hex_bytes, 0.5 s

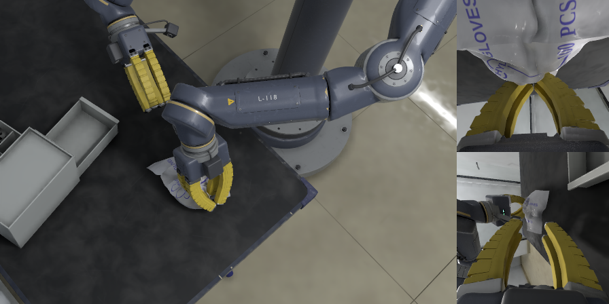R -16 1030 617, 44 42 -79, -21 91 37, 41. L 102 1098 442, 24 91 -33, 82 0 57, 0. Camera 1115, 11 89 45, 99 -12 0

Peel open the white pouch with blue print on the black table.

800800800800800800A317B68016AE7F78F97DAFFF
